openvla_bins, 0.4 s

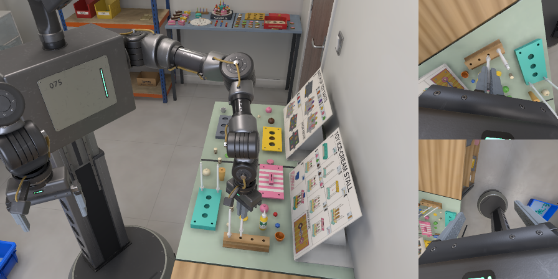R -340 172 733, 2 78 62, -94 22 -25, 110. L 107 239 1079, 2 79 62, -65 -46 61, 7. Base. Camera 1019, -2 -78 -62

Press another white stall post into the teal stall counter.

128 128 128 128 128 128 255 120 69 85 128 128 128 0 128 128 128
